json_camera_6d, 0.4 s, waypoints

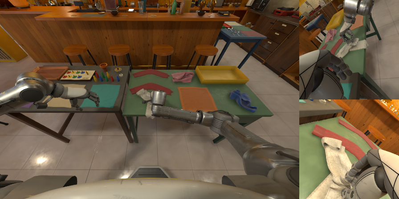R 29 23 774, 0 59 81, -6 -81 59, 4, tips 17 43 133, 25 63 135, 7 64 134, -12 61 132. L -342 41 561, 0 64 77, -87 38 -32, 69, tips 12 -8 134, 25 -94 135, 7 -93 135, -11 -94 131. Base. Head 0 50. Camera 1457, 0 -64 -77
{"right": {"position": [0.029, 0.023, 0.774], "rotation": [-0.998, 0.043, -0.037, -0.056, -0.807, 0.587], "gripper": 0.004, "thumb": [0.017, 0.043, 0.133], "index": [0.025, 0.063, 0.135], "middle": [0.007, 0.064, 0.134], "ring": [-0.012, 0.061, 0.132]}, "left": {"position": [-0.342, 0.041, 0.561], "rotation": [0.497, 0.669, -0.553, -0.868, 0.380, -0.320], "gripper": 0.069, "thumb": [0.012, -0.008, 0.134], "index": [0.025, -0.094, 0.135], "middle": [0.007, -0.093, 0.135], "ring": [-0.011, -0.094, 0.131]}, "base": [0.000, 0.000, 0.000], "head": [-0.002, 0.871]}

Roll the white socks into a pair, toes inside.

{"right": {"position": [0.023, 0.027, 0.752], "rotation": [-0.998, 0.043, -0.038, -0.056, -0.871, 0.487], "gripper": 0.000, "thumb": [0.017, 0.049, 0.131], "index": [0.024, 0.058, 0.134], "middle": [0.007, 0.061, 0.134], "ring": [-0.012, 0.061, 0.132]}, "left": {"position": [-0.342, 0.041, 0.561], "rotation": [0.497, 0.669, -0.553, -0.868, 0.380, -0.320], "gripper": 0.069, "thumb": [0.011, -0.008, 0.134], "index": [0.025, -0.094, 0.135], "middle": [0.007, -0.093, 0.135], "ring": [-0.011, -0.095, 0.131]}, "base": [0.000, 0.000, 0.000], "head": [-0.001, 0.871]}
